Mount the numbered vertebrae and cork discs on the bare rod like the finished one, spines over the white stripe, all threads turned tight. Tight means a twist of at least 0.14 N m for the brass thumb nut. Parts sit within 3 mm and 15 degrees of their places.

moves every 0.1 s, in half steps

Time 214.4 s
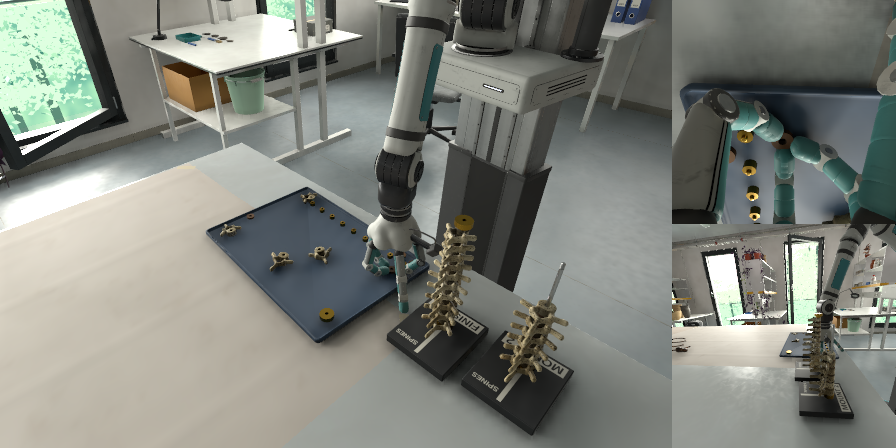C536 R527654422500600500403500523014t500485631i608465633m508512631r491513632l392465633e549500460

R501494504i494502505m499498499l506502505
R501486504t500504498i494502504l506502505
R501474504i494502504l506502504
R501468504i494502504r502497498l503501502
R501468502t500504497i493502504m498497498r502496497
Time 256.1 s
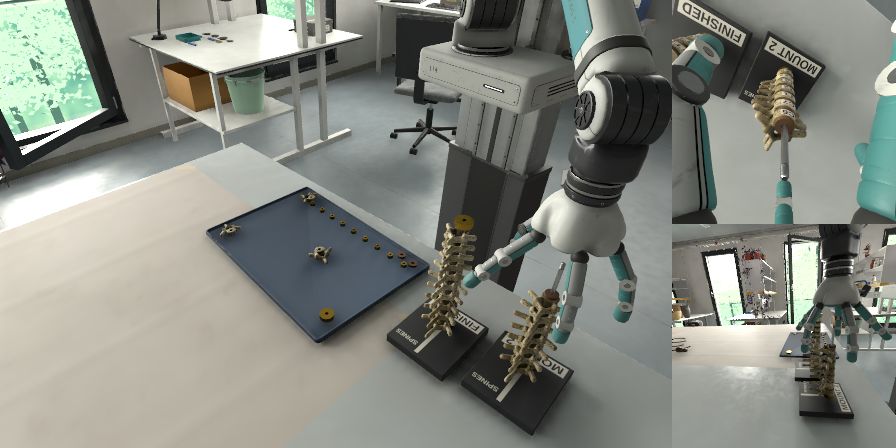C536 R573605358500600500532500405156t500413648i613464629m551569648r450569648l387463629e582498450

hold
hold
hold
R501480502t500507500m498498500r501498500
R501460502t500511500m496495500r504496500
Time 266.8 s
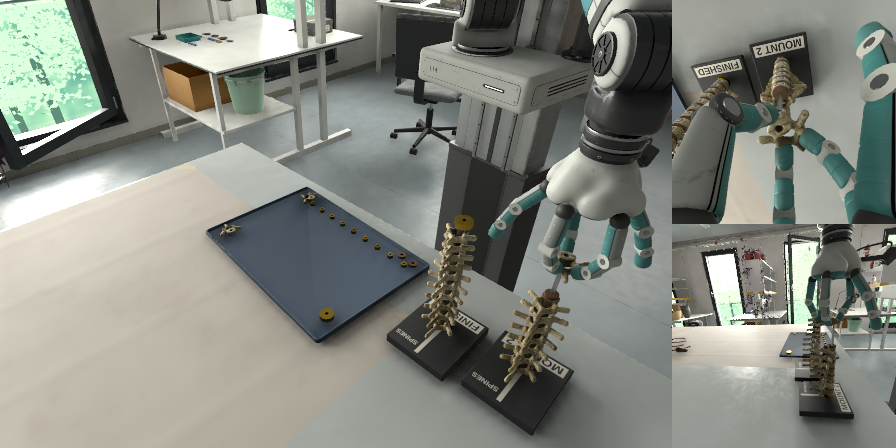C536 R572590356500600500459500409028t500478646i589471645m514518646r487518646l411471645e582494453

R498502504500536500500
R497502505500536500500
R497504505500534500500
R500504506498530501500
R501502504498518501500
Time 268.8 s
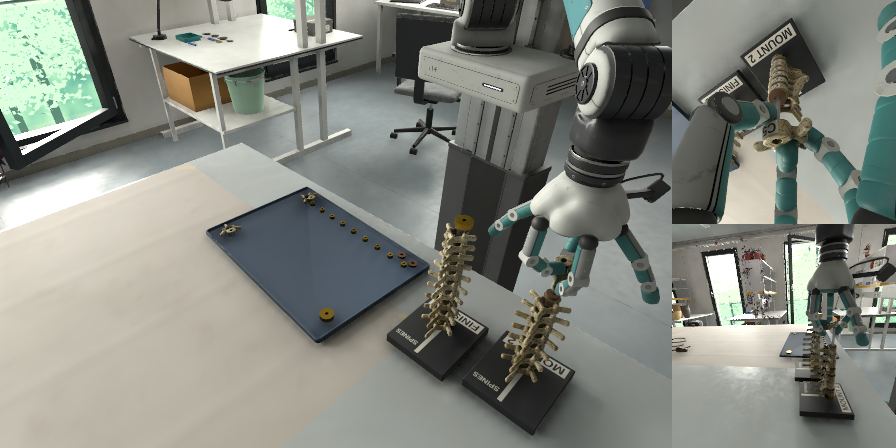C536 R570598356499600498430498429015t500476646i602467638m515514645r501502625l398467638e581498450

Rt500511495i497501502r489511519l502501502
Rt500512494i499501501m492496496r489511519l502501502
R511548509t500513494i497501502r489510519l504501503
Rt500504499i512496490m499504501r486514520l488496491
Rt500504499i510496492m498505502r484517522l488496491
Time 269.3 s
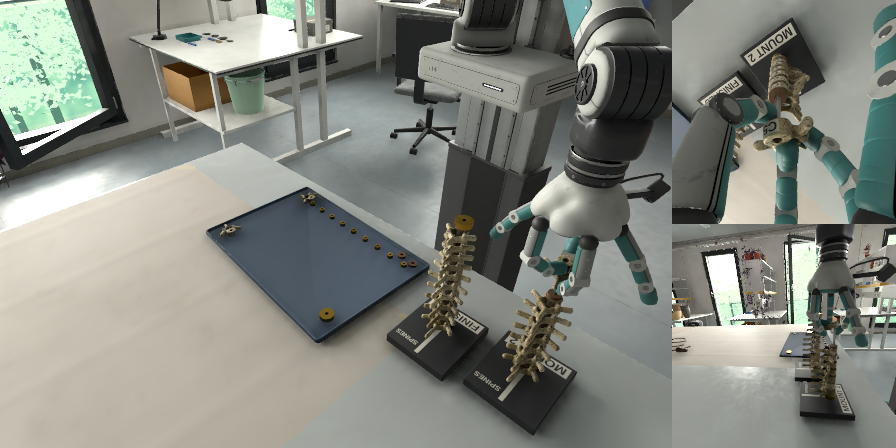C536 R570598356499600498430498429015t500476647i601467639m515513645r502501624l400468639e581498450

Rt500506498i511496491r481520524l488496491
Ri506498495m497505502r478523526l494498495
Rt500508496m496505501r475526527
Rt500508496m495505501r472528528
R506544508t500511494m494504500r470529527
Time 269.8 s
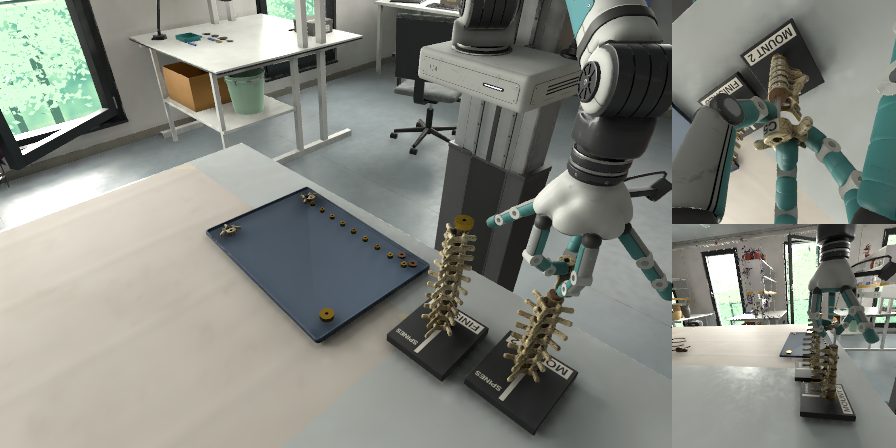C536 R571597356499600498430498429017t500476647i613463629m515517648r502502627l387464629e581498451

R505540509t500512492m494504499r469530526
Rm494502499r468531524
Rt500512493m494501498r467532523
R497500500500500500500t500513493r465533522
Rm493500498r464534522
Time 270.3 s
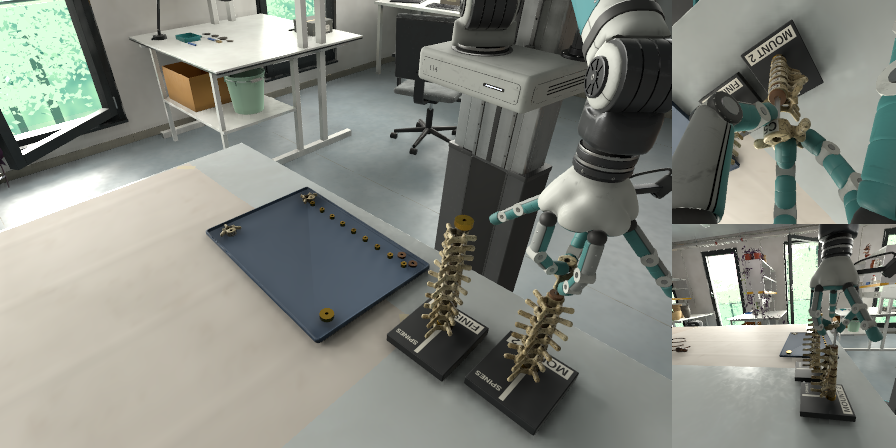C536 R572595355499600498430497429019t500477646i613463629m511520647r497506636l387463629e582496451

Rt500513494m497498498r466533517
Rm502497500r468534515
Rt500512495m504497500r468534514
R484516503r469535514
Rr469535513
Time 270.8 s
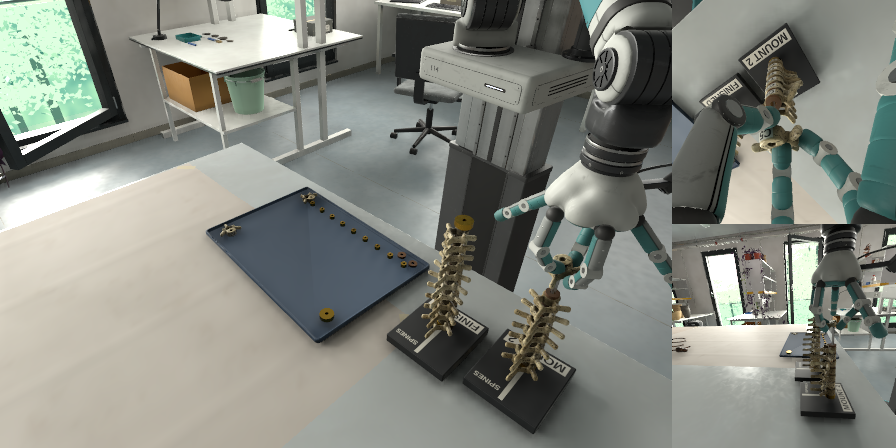C536 R573594355498600497430497429019t500481645i613463629m512517646r491509640l387463629e582496452

Rt500509496r470536513
hold
hold
Rt500507497r471537513
hold
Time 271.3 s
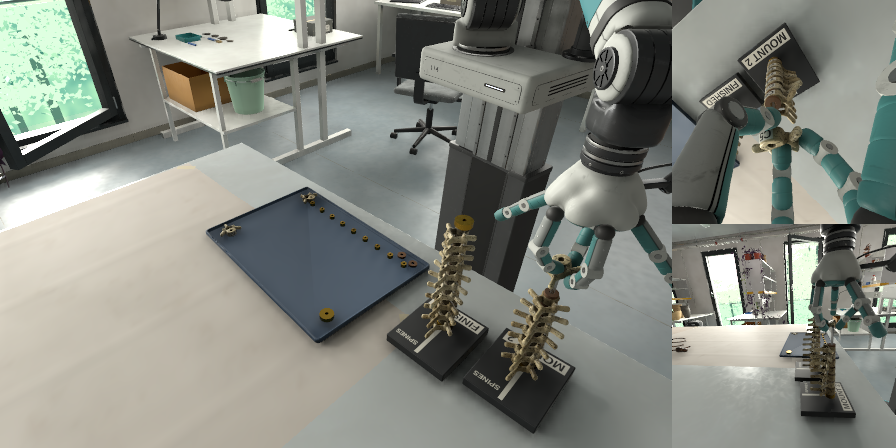C536 R573594355498600498430497429019t500482645i613463629m512517646r490510640l387463629e582496452

Rt500506497
Rt500505497r471538512
hold
Rt500503497m501501500r470541512
R487520506t500498498m503504500r467545510
R490518506t500493499m505506500r465548509
R492518506t500492499r466548509
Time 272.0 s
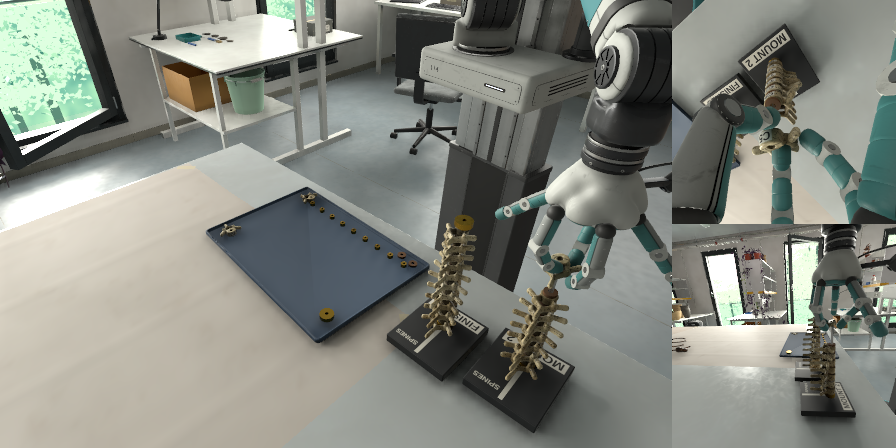C536 R573594355498600498430497429025t500480644i613463629m514520646r487513642l387463629e582495452

R491518508t500492502r469547508
R491518508t500495502r472544507
R492518506t500497502r474543506
Rr476541506
R488520505
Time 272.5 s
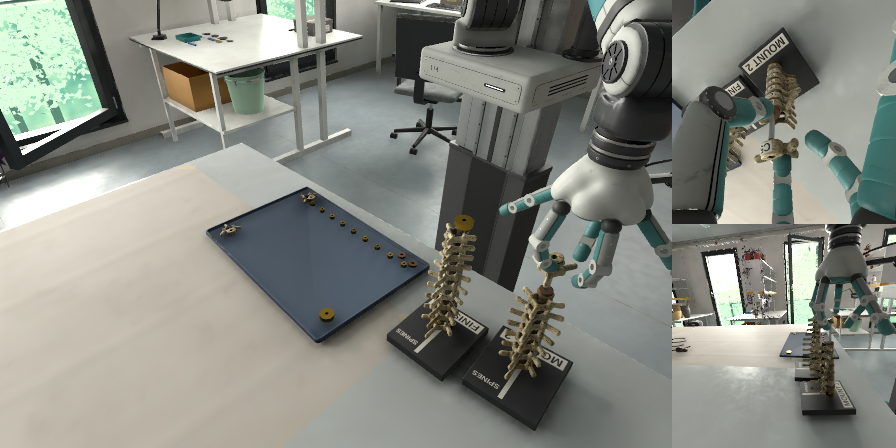C536 R575593356498600498429497429041t500471646i613463629m517523646r482523644l387463629e583494453

R487520506r478537505
hold
R487520503
Rr478534506
hold
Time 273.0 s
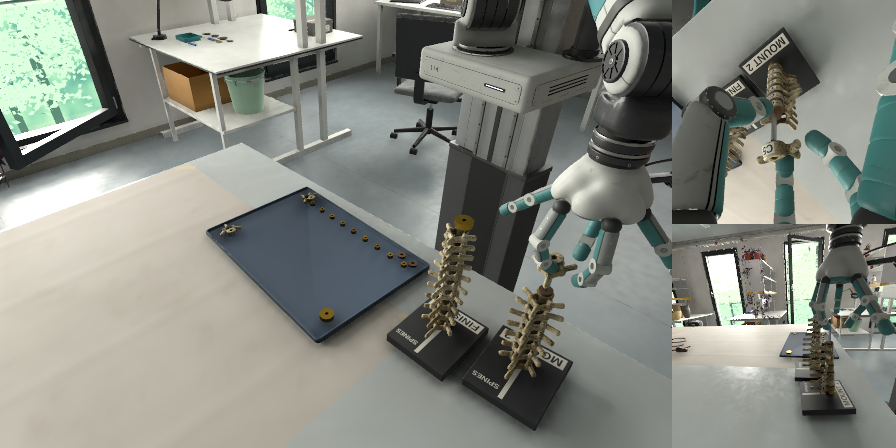C536 R575593356498600498430497429042t500471646i613463629m517523646r483525645l387463629e583494453

Rr479532506
Rr479531506
Rr479530506
R490520503
R494520505r480528507
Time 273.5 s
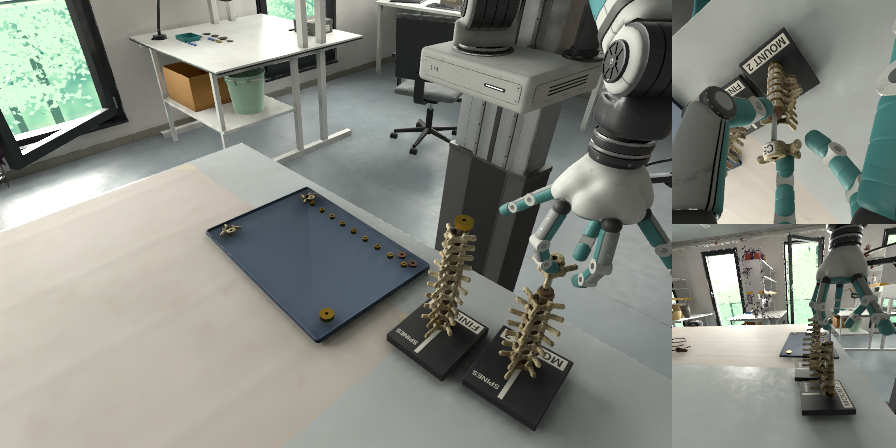C536 R575593356497600497430496429042t500471646i613463629m517523646r484525645l387463629e583494453

R494518505
R494516505r480527507
R494516505r480527507
R494516505
R494514505r481527506
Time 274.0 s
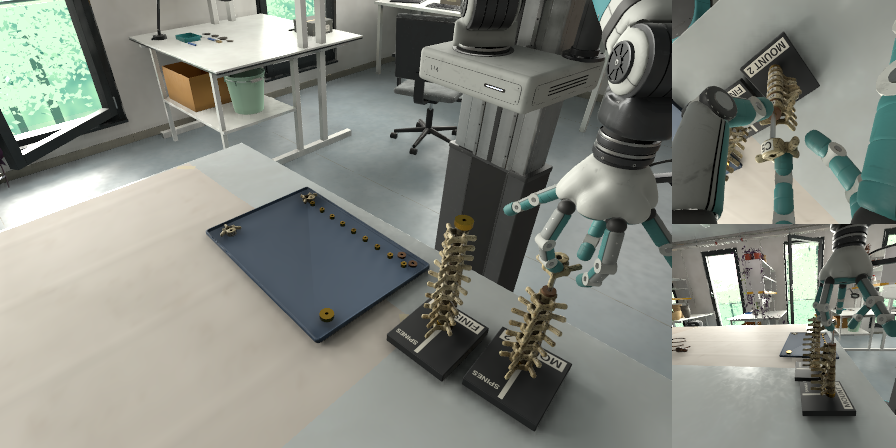C536 R577593357498600498430497429041t500471646i613463629m517523646r483523646l387463629e584493453

R494514505r482527506
R494512505
R493512504
hold
Rr485527505
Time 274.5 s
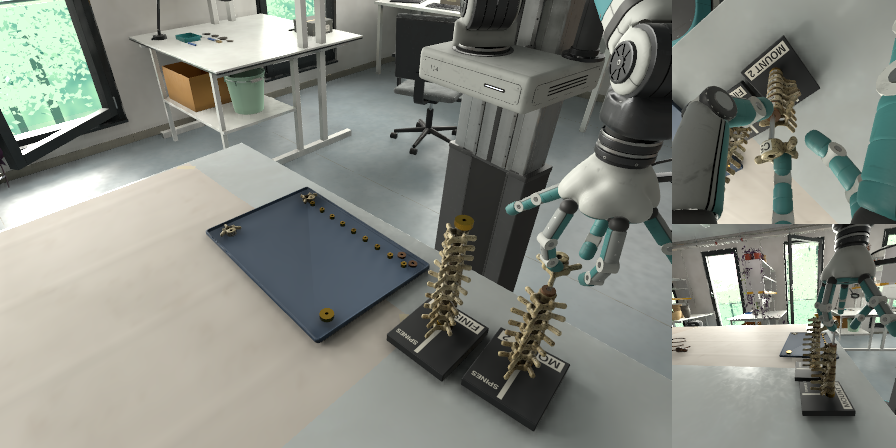C536 R578593357498600498430497429042t500471646i613463629m517523646r481524647l387463629e585492454

hold
Rr486526505
hold
Rr487524505
Rr488524505
